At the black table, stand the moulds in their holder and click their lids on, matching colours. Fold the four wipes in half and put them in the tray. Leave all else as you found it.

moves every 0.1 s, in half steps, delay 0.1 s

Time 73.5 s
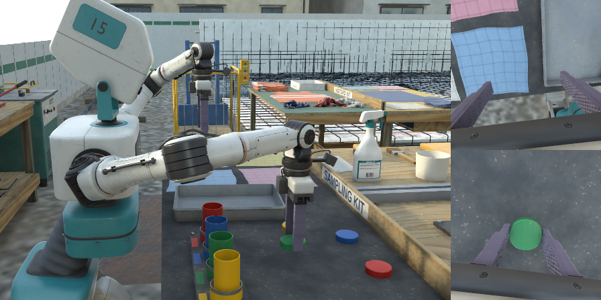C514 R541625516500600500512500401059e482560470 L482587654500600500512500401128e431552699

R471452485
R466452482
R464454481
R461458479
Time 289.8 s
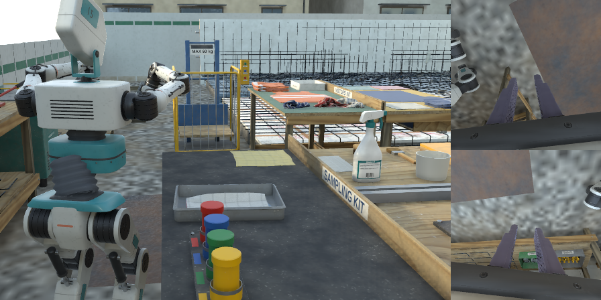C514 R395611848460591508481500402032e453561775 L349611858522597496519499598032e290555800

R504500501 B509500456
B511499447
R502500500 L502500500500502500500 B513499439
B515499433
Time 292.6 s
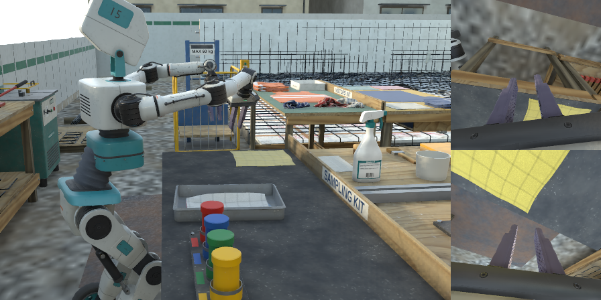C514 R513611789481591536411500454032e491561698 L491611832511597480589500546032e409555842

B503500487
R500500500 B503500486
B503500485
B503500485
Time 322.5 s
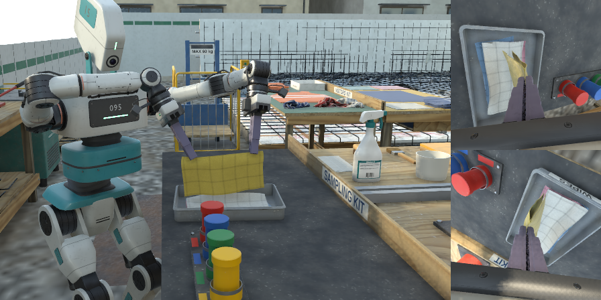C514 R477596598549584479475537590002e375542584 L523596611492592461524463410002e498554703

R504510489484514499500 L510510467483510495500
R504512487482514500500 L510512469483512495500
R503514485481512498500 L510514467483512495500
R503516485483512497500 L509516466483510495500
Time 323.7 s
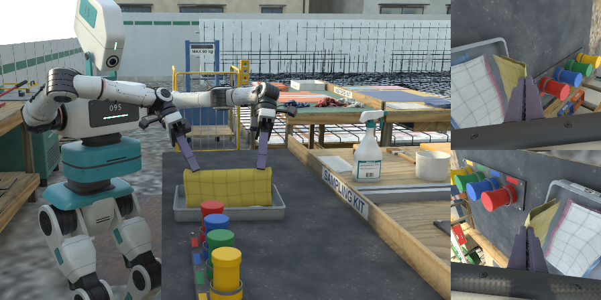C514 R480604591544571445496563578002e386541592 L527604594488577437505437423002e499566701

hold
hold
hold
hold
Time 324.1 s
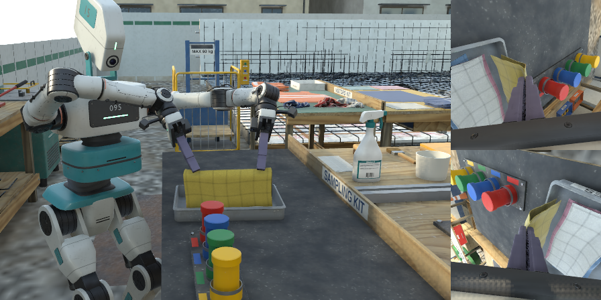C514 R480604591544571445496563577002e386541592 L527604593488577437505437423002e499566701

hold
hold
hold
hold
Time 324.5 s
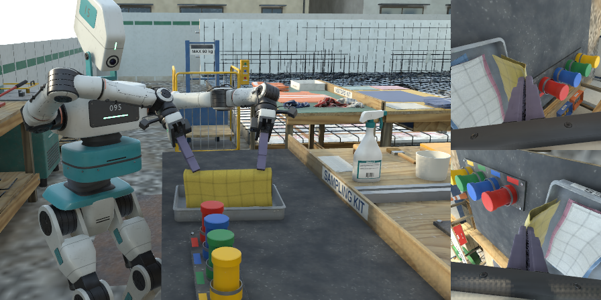C514 R480604591544571445496563578002e386541592 L527604593488577437505437423002e499566701

hold
hold
hold
hold
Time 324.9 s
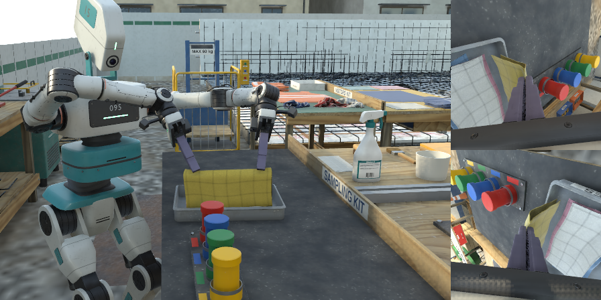C514 R480604591544571445496563578002e386541592 L527604593488577437505437423002e499566701

hold
R498504500 L502506502
R498510500 L502510502502502500500
R500516502 L502514502
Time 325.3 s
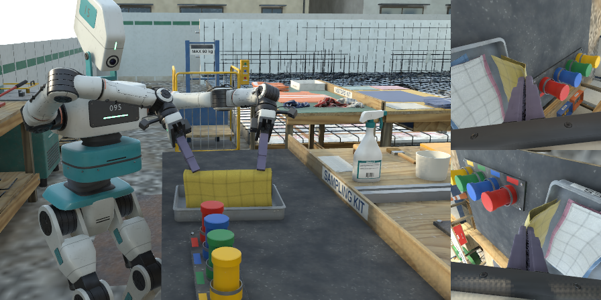C514 R480605591544571445496563578002e386541592 L527605594488577437504437422002e499566700

R500520502502500502500 L502518502
R499522504e504504501 L503522504502500500500
R497522505502502500500e504502501 L501522506
R497520507502502500500 L502520508502500500500
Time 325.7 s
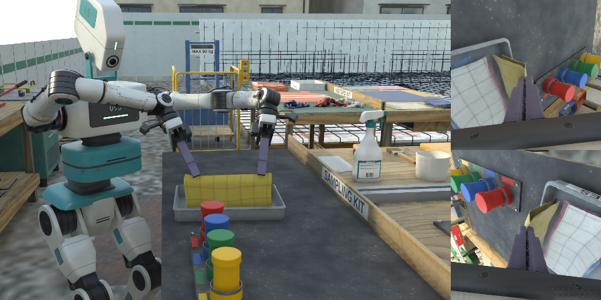C514 R480609592544572446495562578002e387542592 L527609594487578438504438422002e499567700

R500518510504500501500 L502518510502500500500
R499516515 L503516514504500499500
R498516519 L502514518
R498514521502500500500 L500512522502500500500
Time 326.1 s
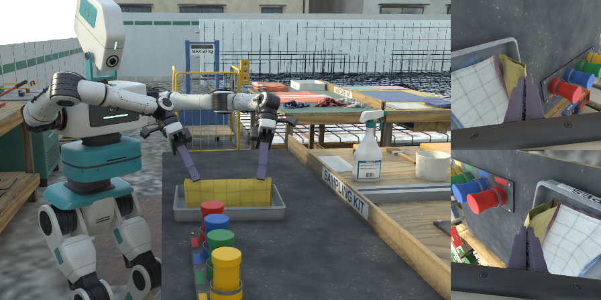C514 R480613595544573447495560580002e389544592 L527613597487579440504440420002e500569703

R498514523 L501512526502500500500
R497512527504502501500 L499512527
R498512529 L500514529504500499500
R497512527502500502500 L502514528
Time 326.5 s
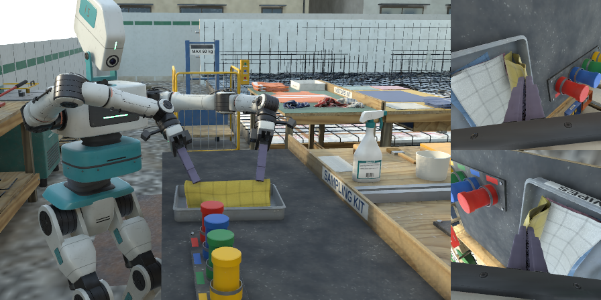C514 R480616600543574449496558581002e391545594 L527616603487580441504441419002e503570710

R497514525 L499514527504500501500
R498514523504500499500 L501514524
R498516523 L500514522504500499500
R498516523504500501500 L501516524504500499500
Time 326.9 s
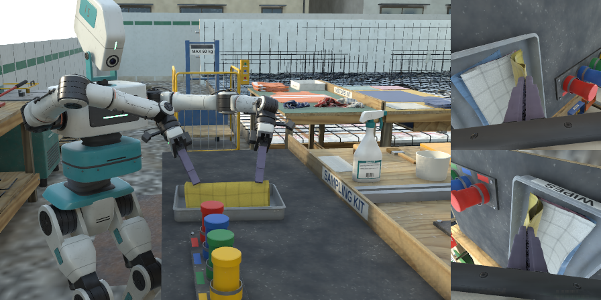C514 R479619605544575451496557582002e393546595 L527619608487581443504443418002e504571714

R498516521506500501500 L500516522506500499500
R498516521506502501500 L500516522506500501500
R498518521504502501500 L500516520506500501500
R498518521504500501500 L500518522
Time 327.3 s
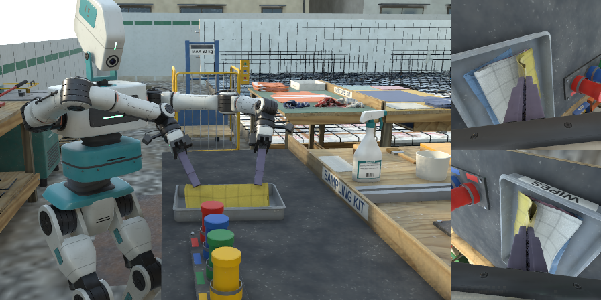C514 R479623610543577453496553584002e395548596 L526623613487584447504447415002e505572717

R498518519506500501500 L500518522504498499500
R498518521506500501500 L500518520506500499500
R498518521504500501500 L500518520506500499500
R498518521504500501500 L500518522506500501500
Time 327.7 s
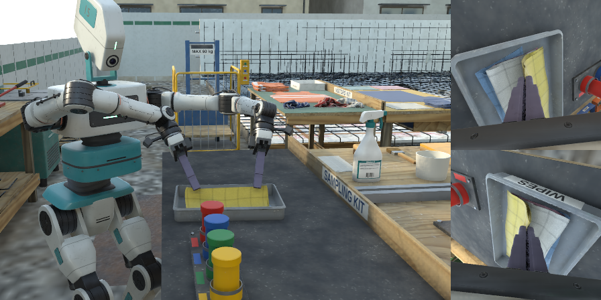C514 R479627614543579456495550586002e396550596 L526627617487585450504450414002e505573720

R498518521506500501500 L500516520506500501500
R498516519 L500514518
R497514515504500499500 L501514516504500499500
R498512513504500499500 L501512514504500499500
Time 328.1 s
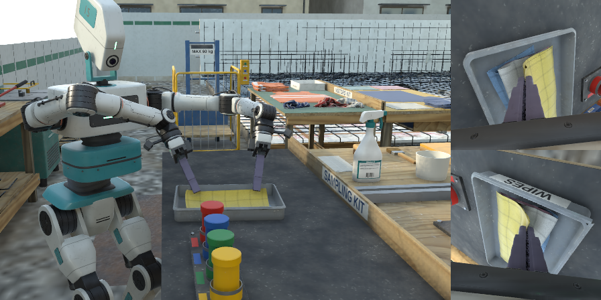C514 R479630619543580459495547588002e398552597 L526630621487587453504453412002e506574722

R498510509504502501500 L500508510504500499500
R497508507 L502506508
R499504506 L501504506502500500500
hold
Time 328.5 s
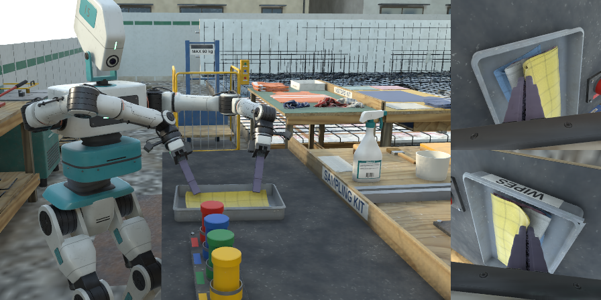C514 R479632620543581460495546589002e398553597 L526632623487588454504454411002e506574723

hold
hold
R498500498500500500516 L502500500500500500516
hold
hold
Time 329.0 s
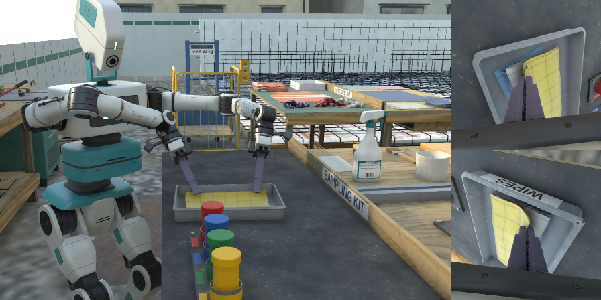C514 R478632620543581461495546589002e398553597 L526632623487588454504455411010e506574723

hold
hold
L498500498
hold
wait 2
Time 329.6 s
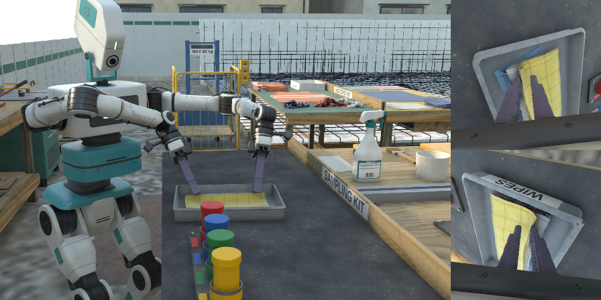C514 R478632620543581460495546589018e398553597 L526632623487588454504455411018e506574723

R501494504 L498494502
R502488508e500498502 L499486506e501486506
R500482510e499484506 L500480510
R500476512502498500503 L498476513500500500503
R499472515502498502503 L497472515502498502500
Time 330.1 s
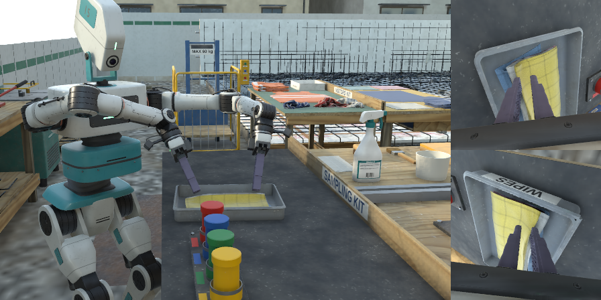C514 R478629622543581461495546589018e398551598 L526629624487588454504455411018e506571725

R498470513504500501509 L497468515504498501509
R499470515507502503500 L496466513508500500500
R497468515511502502515 L496466513512500500507
R497468515511500502500 L496468513513500502500
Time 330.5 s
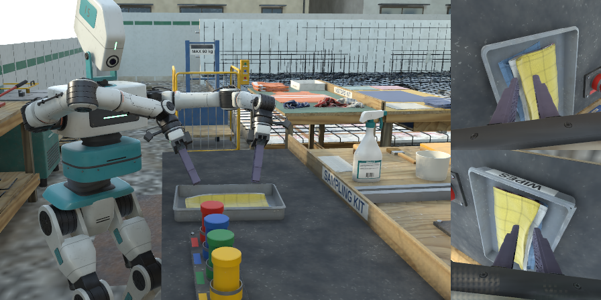C514 R478622625542584464495542591033e397548598 L525622628487590458505459409034e506567725

R494468513511500504507 L497468515513500502507
R494468513511500504500 L494466513513500502500
R496468513513502504507 L494468513512500500507
R496468513513502504500 L494468513512500500500
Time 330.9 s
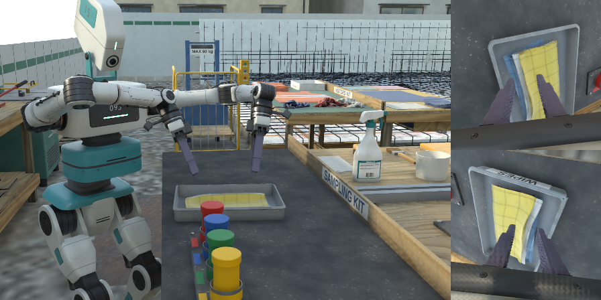C514 R477615628540587471494534594047e395546597 L524614631486593467506467406048e505562721

R494468513511500504512 L495468515513500502515
R494470513509500504500 L493468516511500502500
R494470513509500504518 L493468516508498500517
R493468514509498502500 L493470516508496500500
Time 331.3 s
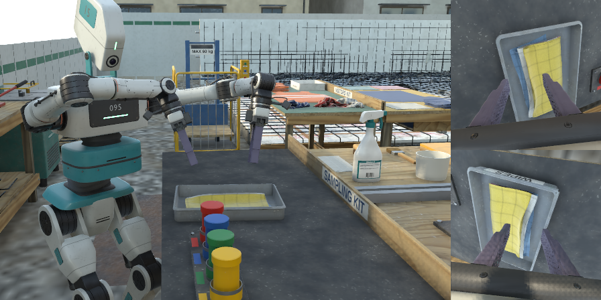C514 R476608631537590478494526596069e394544597 L523607634485596475506475403073e504558719

R490468512507496503518 L491470516508496500517
R490468510507496503500 L489470516506496501500
R490468512507496505517 L489470518506496501516
R488470511507498505500 L489470518506496501500
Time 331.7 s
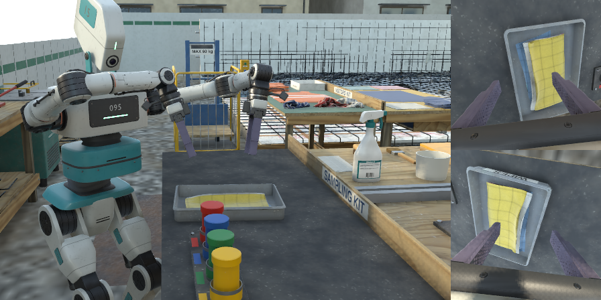C514 R474601633535592485491520598105e392542596 L521601637486597479509480402107e503554719

R488472511507498503511 L487472517506498501510
R489476508507496503500 L489476514506498501500
R491480508505496503505 L492482512506498501505
R495486505 L494488509
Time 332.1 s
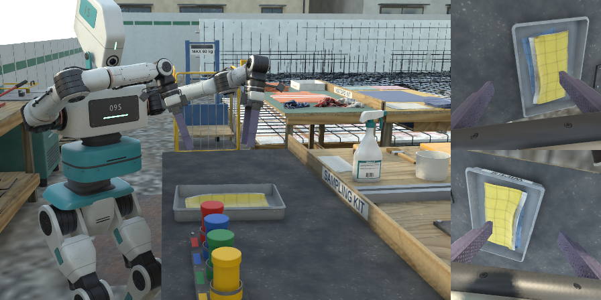C514 R471595636533594490488515598128e391541596 L518595641486598484511485402128e502551719

R496490503502500502500 L495492505502498500500
hold
R500498500
L500500500
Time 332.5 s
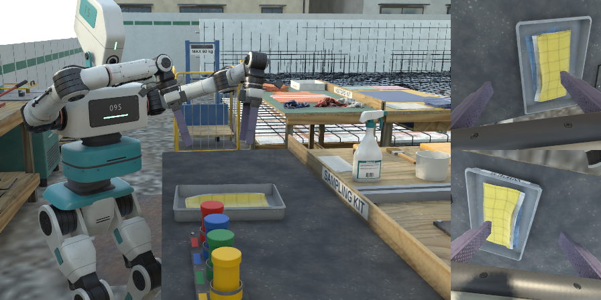C514 R471594636532594491487513598128e390541596 L518594642486598485512486402128e502551719

hold
hold
L500500500
hold
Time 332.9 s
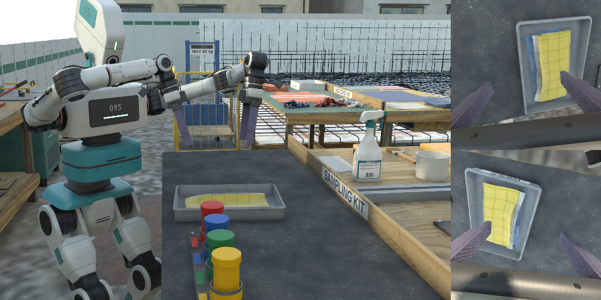C514 R471594636532594491487513598128e391540596 L518594642486598485512486402128e502551719

hold
hold
hold
hold
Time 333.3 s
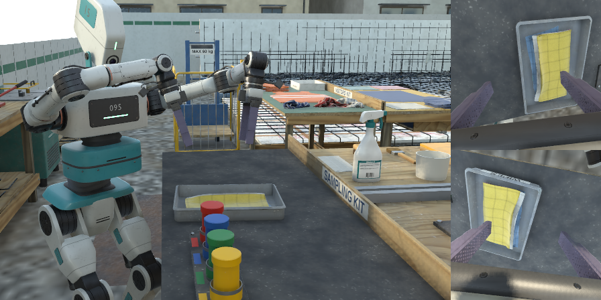C514 R471594636532594491487513598128e391540596 L518594642486598485512486402128e502551719

done
